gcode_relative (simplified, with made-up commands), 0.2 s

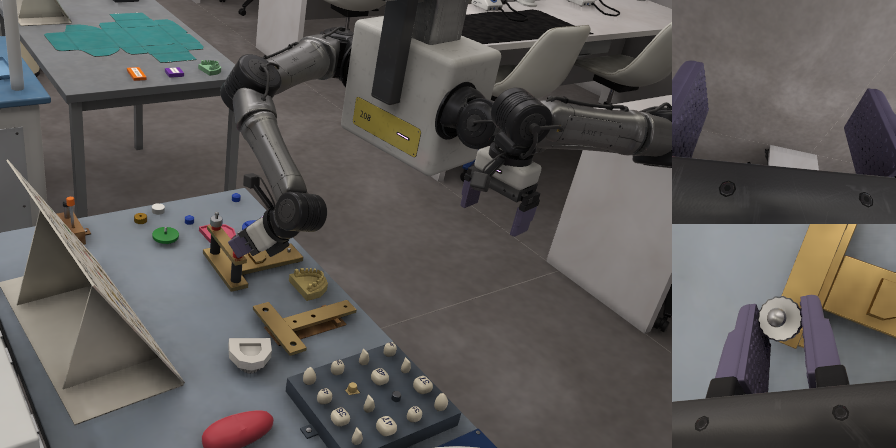R 526 56 112, 22 -67 -71, -95 -31 0, 24. L 333 474 346, 0 0 -100, 0 -100 0, 94. Base. Camera 1318 1039 948, -63 -58 -52, -73 67 13

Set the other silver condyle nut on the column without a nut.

T1 G91 G1 X-0.1 Y-0.3 Z-9.7 A-0.2 B-0.2 C0.0 S0.0
